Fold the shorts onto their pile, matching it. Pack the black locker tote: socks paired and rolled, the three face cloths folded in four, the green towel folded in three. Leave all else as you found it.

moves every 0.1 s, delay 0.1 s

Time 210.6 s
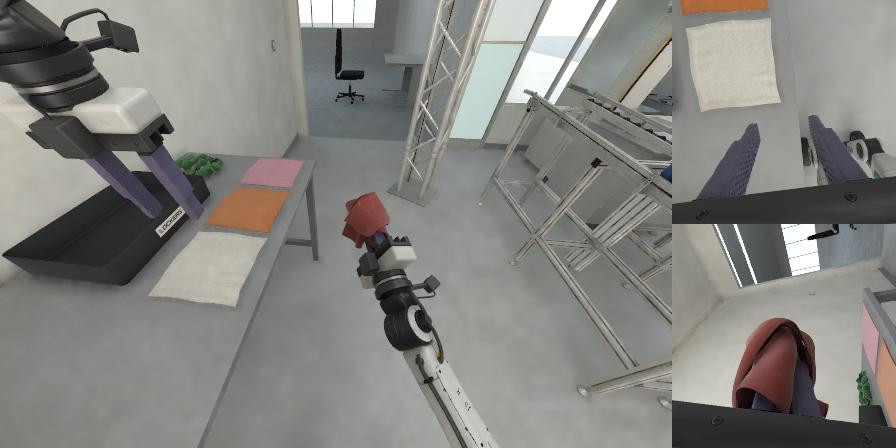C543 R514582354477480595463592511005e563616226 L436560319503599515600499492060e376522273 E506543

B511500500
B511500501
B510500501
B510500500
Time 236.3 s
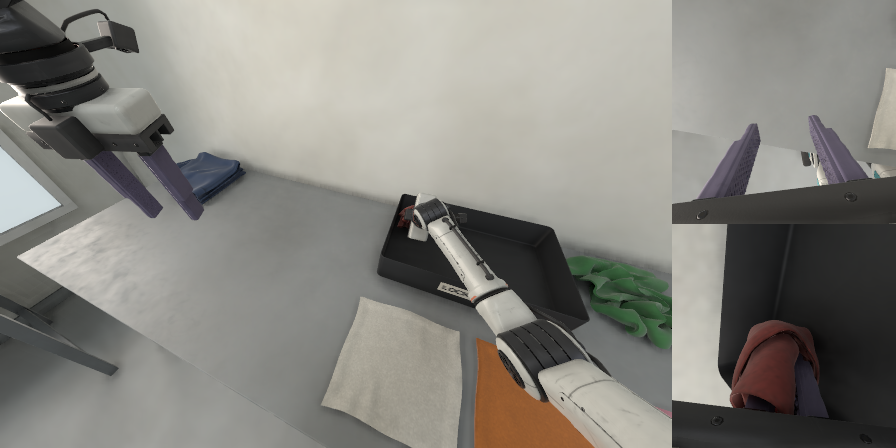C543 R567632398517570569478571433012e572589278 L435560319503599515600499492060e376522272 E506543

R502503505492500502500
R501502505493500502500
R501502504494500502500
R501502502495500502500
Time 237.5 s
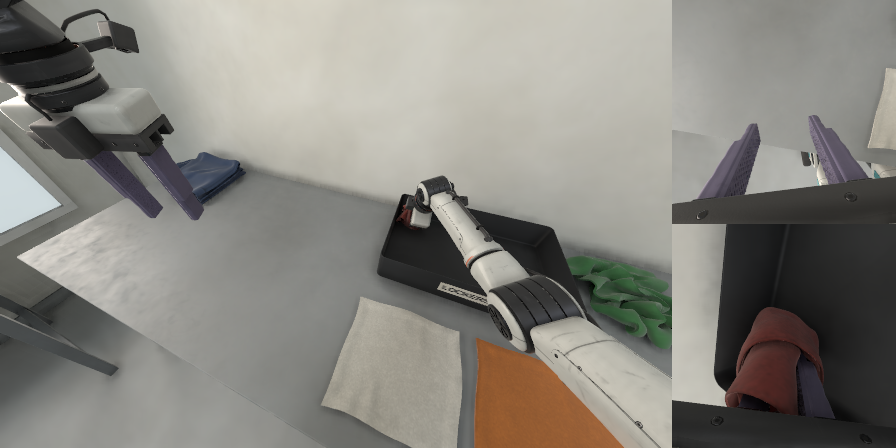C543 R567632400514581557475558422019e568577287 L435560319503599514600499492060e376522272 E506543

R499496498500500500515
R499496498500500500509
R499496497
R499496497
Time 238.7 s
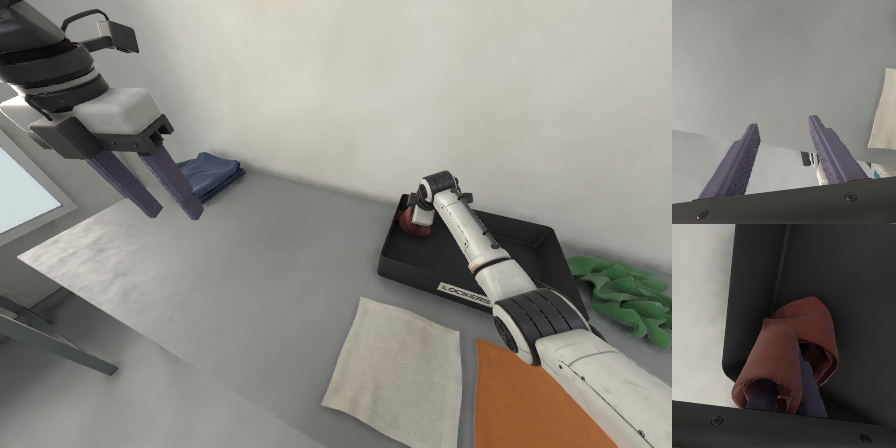C543 R566627396514581556475558423013e570580284 L435560319503599515600499492060e376522272 E506543

hold
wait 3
R500500500500499500494
R500500500500499500494
R500500500500500500494
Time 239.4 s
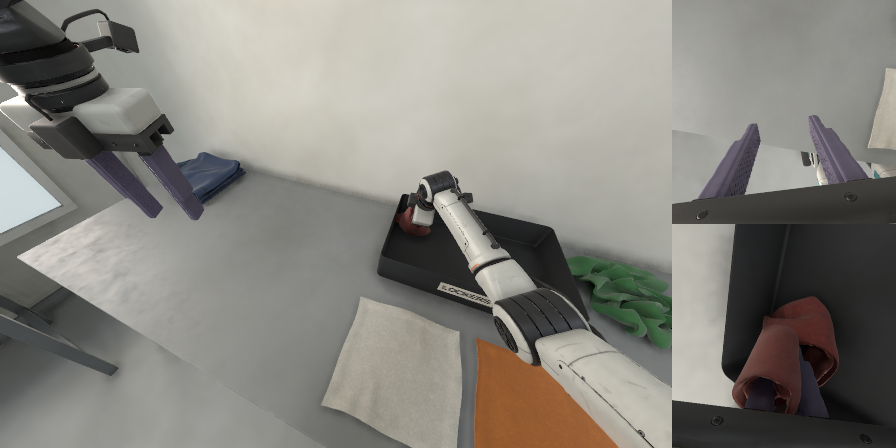C543 R566627396514581557476558422013e570580284 L435560319503599515600499492060e376522272 E506543

hold
hold
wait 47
R500499500
R500498499502500499500
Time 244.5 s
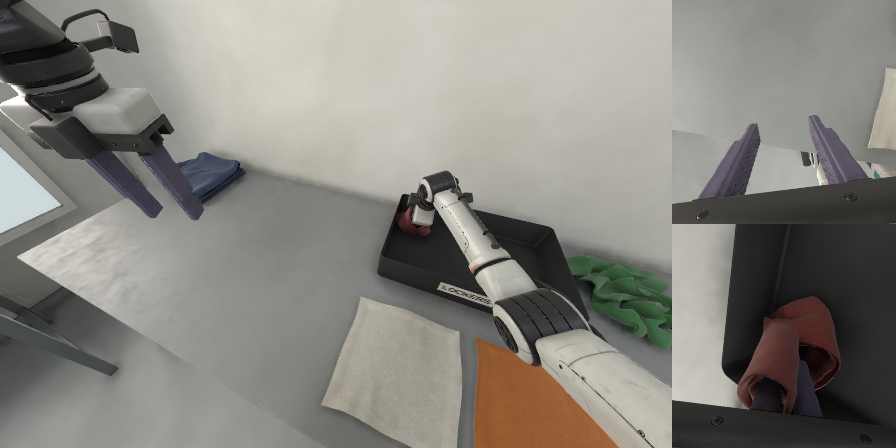C543 R566627396514581557475558422006e570580284 L435560319503599515600499492060e376522272 E506543

R500495498505499499500
R500493497507499498500e512514487
R500490496510499498500
R499488495512498498500
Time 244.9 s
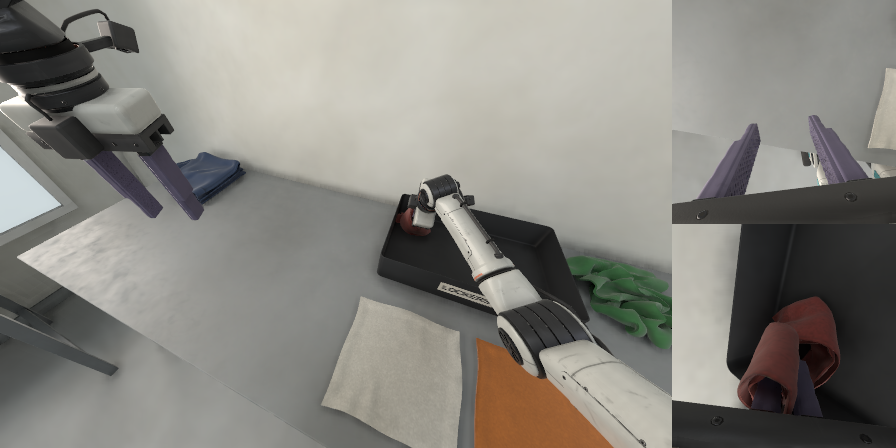C543 R566624395515576564478565428005e574586279 L435560319503599514600498492060e376522272 E506543

R499486494513497497500
R498484494513497497500
R498483494513497497500
R499483493514498497500
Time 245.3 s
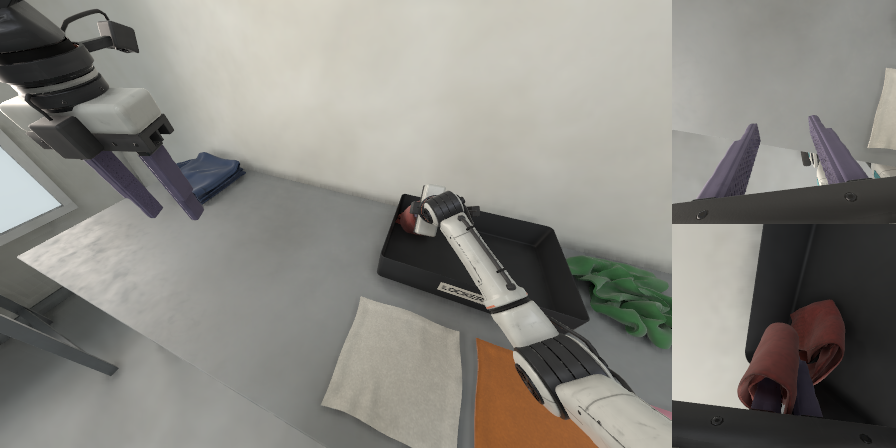C543 R566619392515563576482577439005e578593272 L435560319503599514600498492060e376522272 E506543

R498484493513497497500
R497484493512497498500
R497484493510497499500
R497484493509497499500e509505487
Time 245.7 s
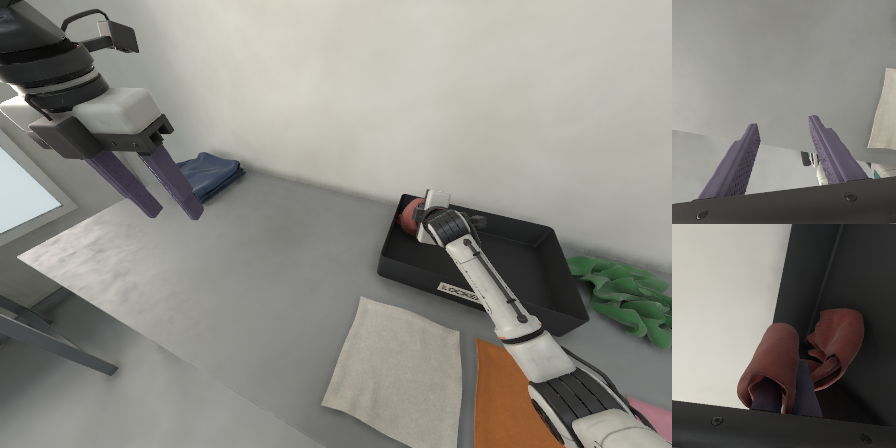C543 R564610389513545588488589456005e583600261 L435560319503599514600498492060e376522272 E506543

R496482494509497499500e509504488
R495482493509497499500
R495480492509496499500
R494479492510496499500
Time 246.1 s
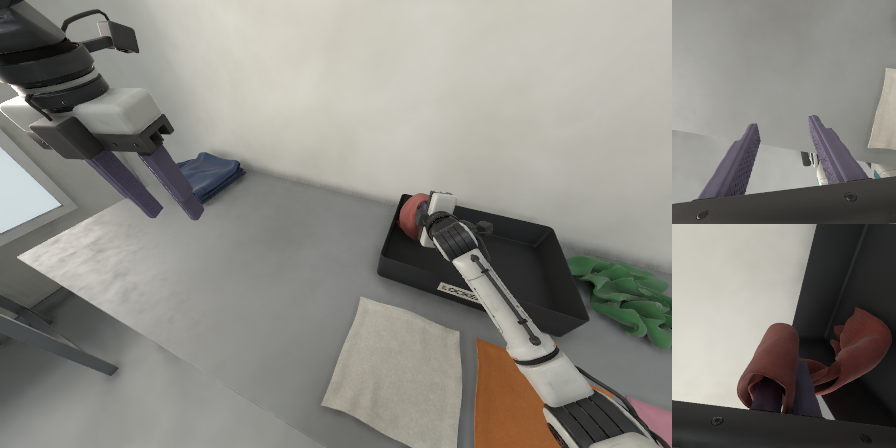C543 R563603386510534594491594467005e585602257 L435560319503599514600498492060e376522272 E506543

R493478492510496499500
R492479492509496500500
R492479492509496500500e505503490
R491480492510496500500e505503490
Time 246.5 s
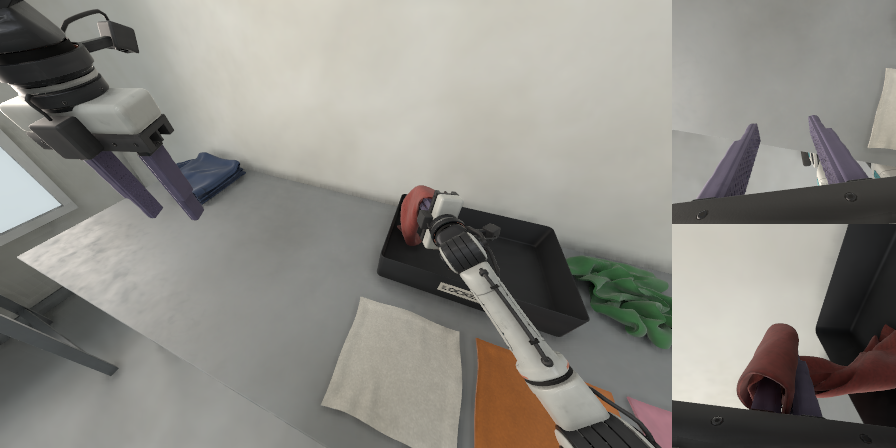C543 R560594382504520598493598480005e587604252 L435560319503599514600498492060e376522272 E506543

R490481491509496500500e503503490
R490482491508496500500e500504490
R490483491508495500500
R489486490507495500500
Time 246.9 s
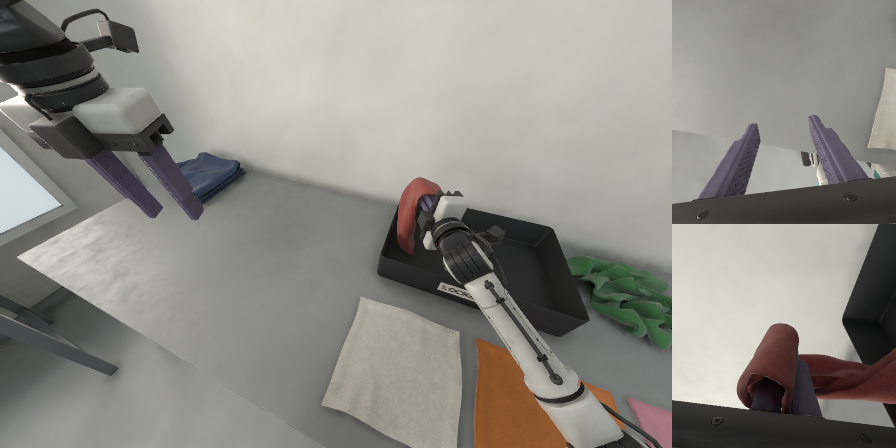C543 R555584378497505600494600495005e589605246 L435560319503599515600498492060e376522272 E506543

R490489490507496500500
R489492491506496500500
R488495491505496500500
R487497490504496500500
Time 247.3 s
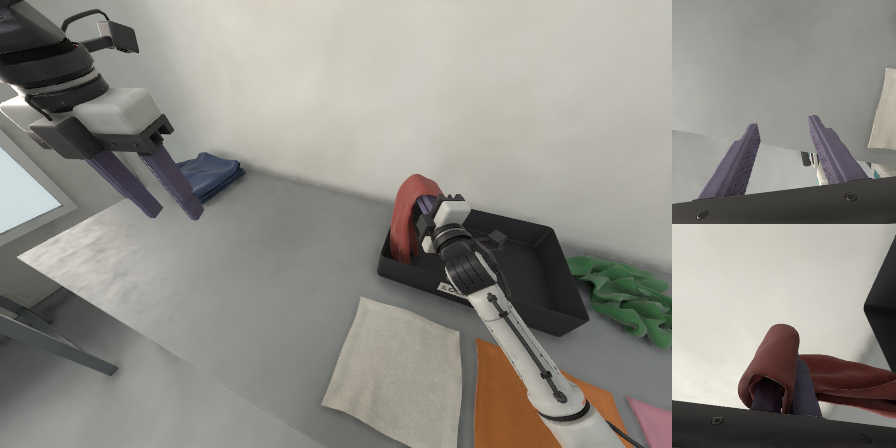C543 R550580374490496599494600504005e588607242 L435560319503599514600498492060e376522272 E506543

R484498489503495500500
R481498488503495500500
R479499488502495500500
R476499488502494500500
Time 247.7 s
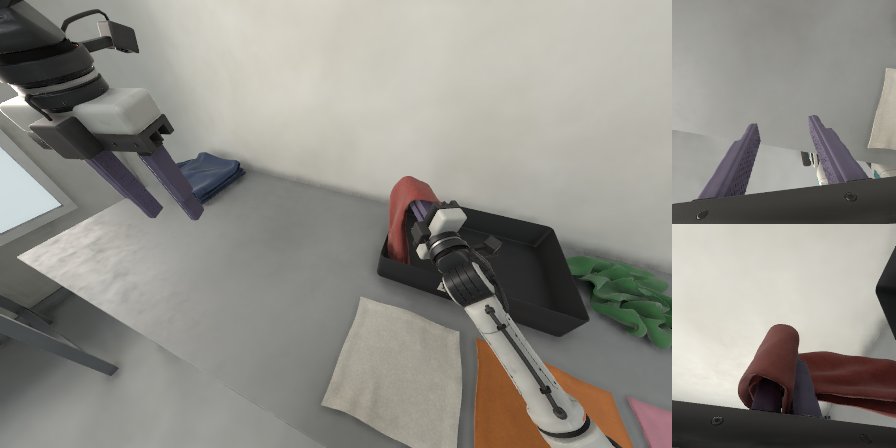C543 R544579369484491598494600508005e587609239 L435560319503599514600499492060e376522272 E506543

R474499488502493501500e500501497
R472499487502493501500e499501497
R471498487502494500500
R470498487501494500500
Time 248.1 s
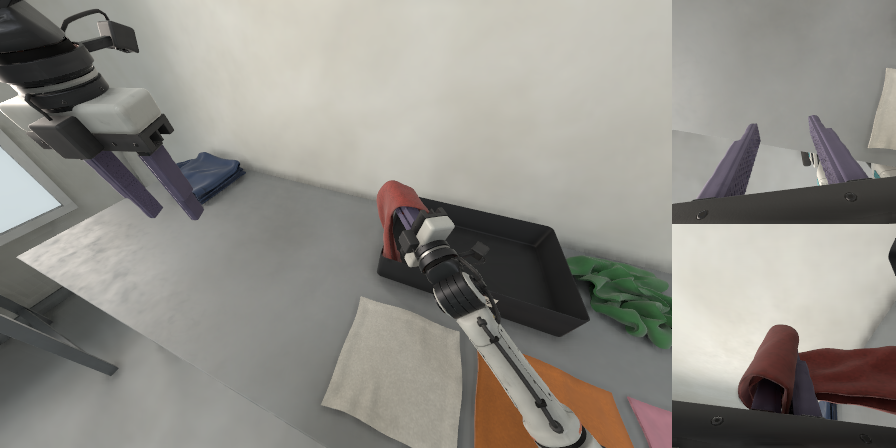C543 R533579363475488596492599510005e586610237 L435560319503599514600499492060e376522272 E506543

R469498488501493500500
R469499488502493501500
R469499488502493501500
R470500488501493501500
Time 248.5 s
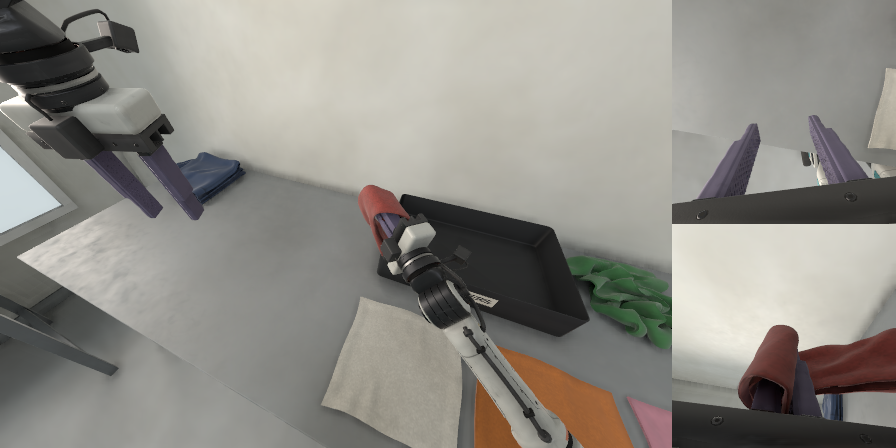C543 R519578358466486593491599511005e582611236 L435560319503599515600499492060e376522272 E506543

R471499488501494501500e494501501
R471499489502494500500e493502501
R472499490502494500500e491502501
R475500491501495501500e491502501
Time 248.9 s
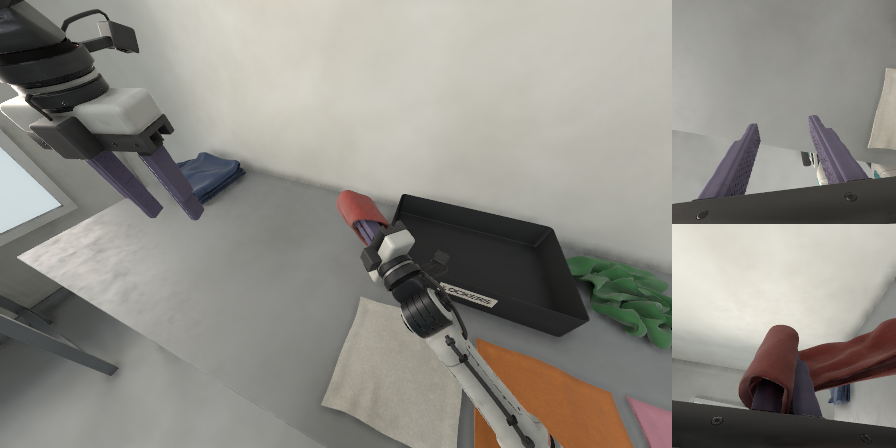C543 R506578353457484589489599513005e578612236 L435560319503599515600499492060e376522272 E506543

R477500491501495501500e492502501
R480500492501496501500e492502500
R482500494501497501500e493501500
R485500495501497500500e494500501
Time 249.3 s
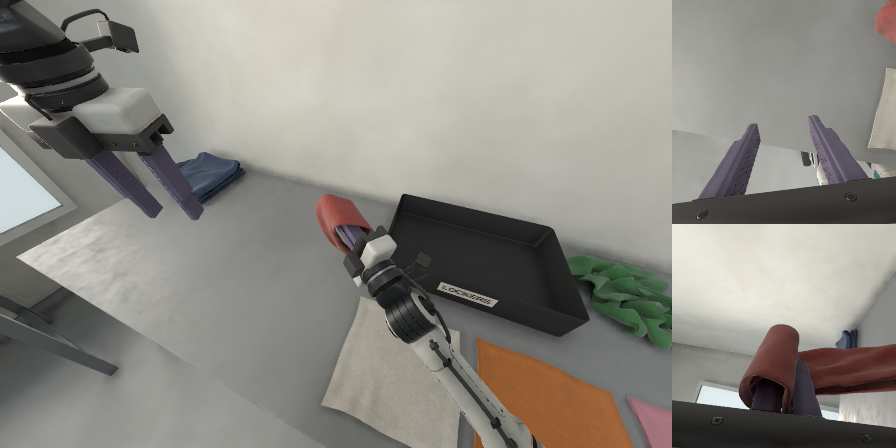C543 R495577349451482585486598513005e574613236 L435560319503599514600499492060e376522272 E506543

R489499496501497500500e496501501
R493500497e498501501
R496500499e499500500
Re499499500
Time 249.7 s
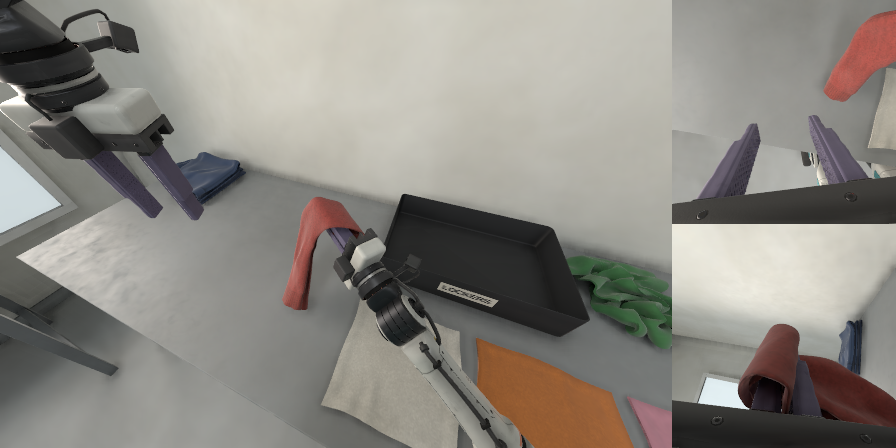C543 R490577347448480583485598514005e572614236 L435560319503599514600499492060e376522272 E506543

hold
hold
hold
hold
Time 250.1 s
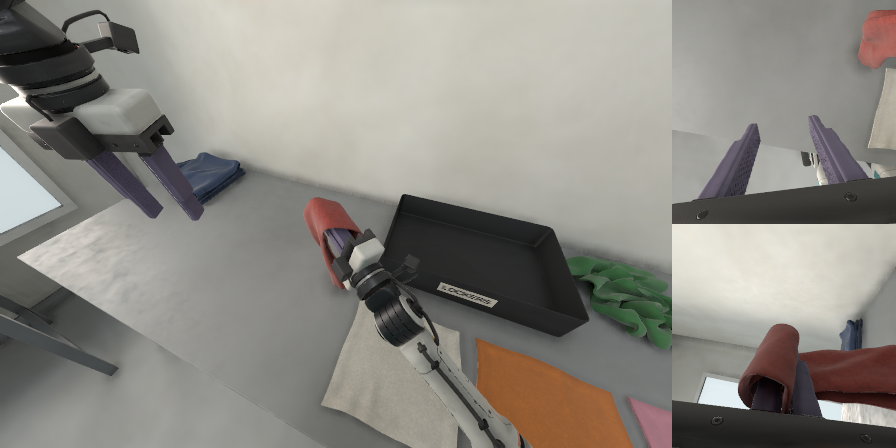C543 R490577347448480583485598514005e571614236 L435560319503599515600499492060e376522272 E506543

hold
hold
hold
hold
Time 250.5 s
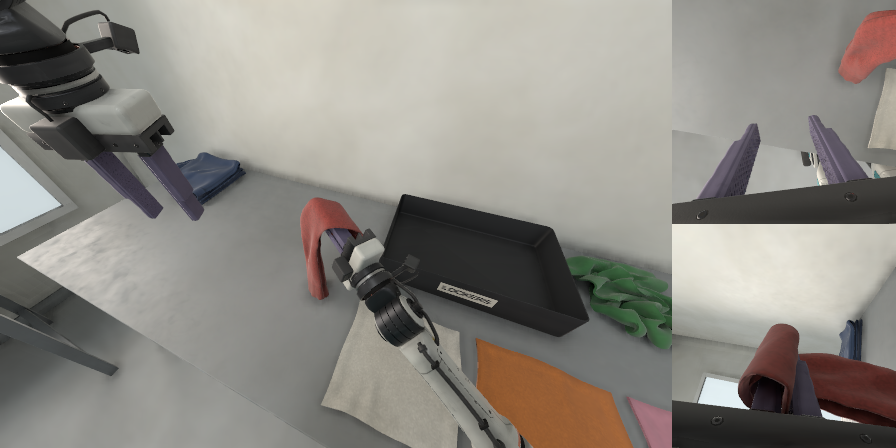C543 R490577347448480583485598514005e572614236 L435560319503599515600499492060e376522272 E506543

hold
hold
hold
hold
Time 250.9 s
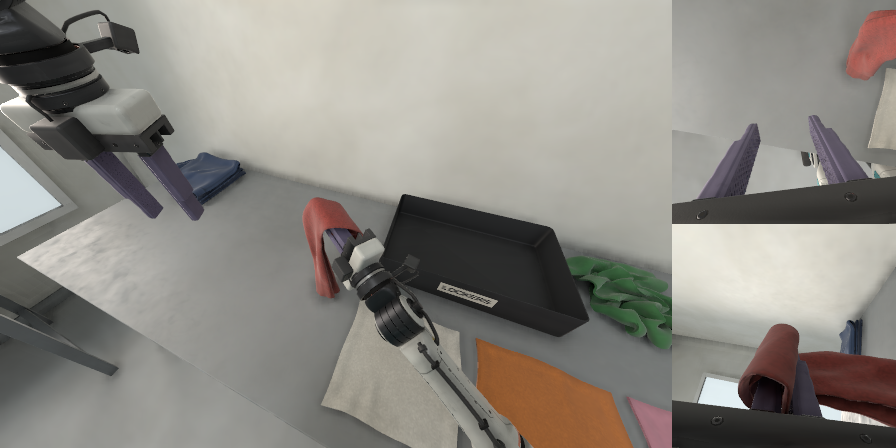C543 R490577347448480583485598514005e572614236 L435560319503599515600499492060e376522272 E506543

hold
hold
hold
hold
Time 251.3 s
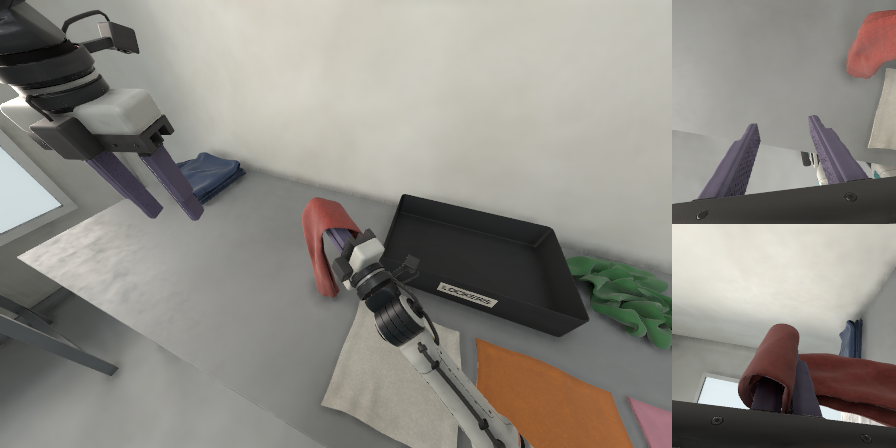C543 R490577347448480583485598514005e572614236 L435560319503599515600499492060e376522272 E506543

hold
hold
hold
hold
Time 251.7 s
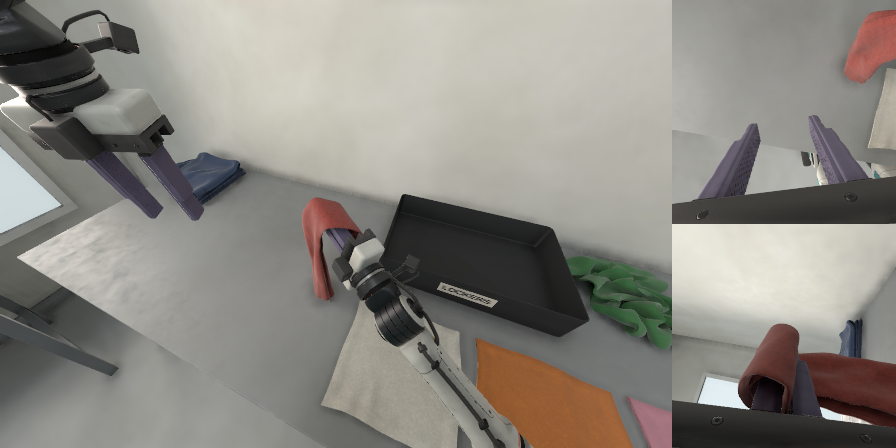C543 R490577347448480583485598514005e572614236 L435560319503599515600499492060e376522272 E506543

hold
hold
hold
hold
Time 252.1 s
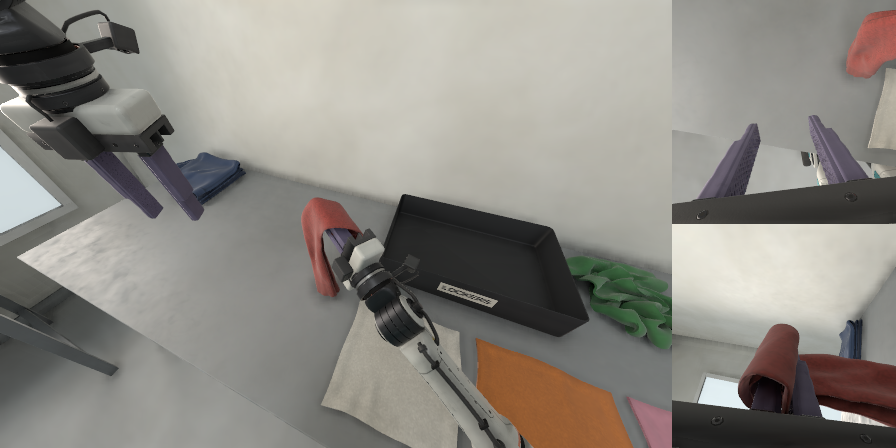C543 R490577347448480583485598514005e572614236 L435560319503599515600499492060e376522272 E506543

hold
hold
hold
hold
